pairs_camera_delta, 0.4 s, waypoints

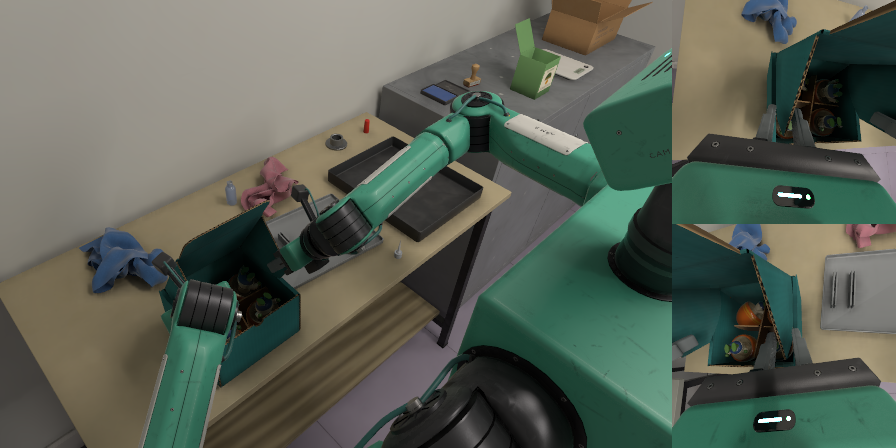R -110 75 977, -59 34 74, 61 -41 68, 24. L -244 155 880, -31 18 93, 82 -44 36, 24. Base. Camera 906, 4 -74 -68

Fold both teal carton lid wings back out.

R: position x=+1 y=-7 z=-5 rotation rx=+6.8 ry=+6.4 rz=+2.7 | L: position x=+3 y=-7 z=-5 rotation rx=-1.5 ry=-10.5 rz=+0.5 | base forward=+0 left=+0 turn_left=+0.0
